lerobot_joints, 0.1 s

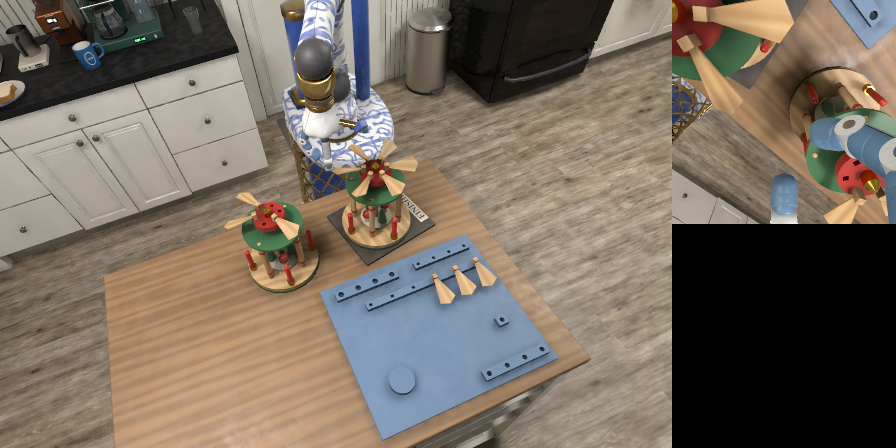R joints 9 12 -16 81 3 88 50, 457 -159 347, 0 -1 -100, 27 -96 1, 96, tips 0 -115 125, 23 13 146, -23 13 147. Torso joints 571. Base. Camera 1165 -352 1033, -59 16 -79, 36 93 -8
{"j1.pos": 8.7, "j2.pos": 11.8, "j3.pos": -15.9, "j4.pos": 80.8, "j5.pos": 2.9, "j6.pos": 87.6, "j7.pos": 49.8, "grip.pos": 68, "thumb_x.pos": 0.0, "thumb_y.pos": -114.8, "thumb_z.pos": 124.9, "index_x.pos": 23.3, "index_y.pos": 13.1, "index_z.pos": 146.5, "middle_x.pos": -23.1, "middle_y.pos": 13.4, "middle_z.pos": 146.9, "t1.pos": 571.2, "forward.pos": 0.0, "left.pos": 0.0, "turn_left.pos": 0.0}

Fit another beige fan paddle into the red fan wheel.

{"j1.pos": 6.7, "j2.pos": 10.5, "j3.pos": -14.7, "j4.pos": 82.1, "j5.pos": 2.8, "j6.pos": 87.6, "j7.pos": 51.5, "grip.pos": 68, "thumb_x.pos": 0.0, "thumb_y.pos": -114.7, "thumb_z.pos": 124.8, "index_x.pos": 23.3, "index_y.pos": 13.3, "index_z.pos": 146.4, "middle_x.pos": -23.1, "middle_y.pos": 13.5, "middle_z.pos": 146.8, "t1.pos": 571.2, "forward.pos": 0.0, "left.pos": -0.1, "turn_left.pos": 0.0}
